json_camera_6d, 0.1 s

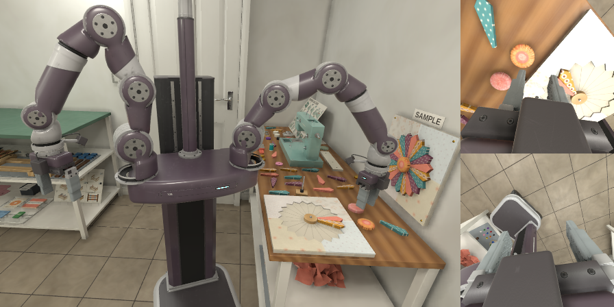R -483 111 687, -3 93 38, -96 -13 25, 94. L 475 173 844, -4 93 38, -90 13 -41, 40. Base. Camera 576, 3 -92 -38
{"right": {"position": [-0.483, 0.111, 0.687], "rotation": [-0.279, 0.353, -0.893, -0.960, -0.133, 0.247], "gripper": 0.094}, "left": {"position": [0.475, 0.173, 0.844], "rotation": [0.428, 0.357, -0.830, -0.903, 0.126, -0.411], "gripper": 0.040}, "base": [0.000, 0.000, 0.000]}

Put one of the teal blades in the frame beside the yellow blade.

{"right": {"position": [-0.483, 0.111, 0.687], "rotation": [-0.279, 0.353, -0.893, -0.960, -0.135, 0.246], "gripper": 0.094}, "left": {"position": [0.530, 0.176, 0.845], "rotation": [0.045, 0.386, -0.921, -0.998, -0.015, -0.055], "gripper": 0.040}, "base": [0.000, 0.000, 0.000]}
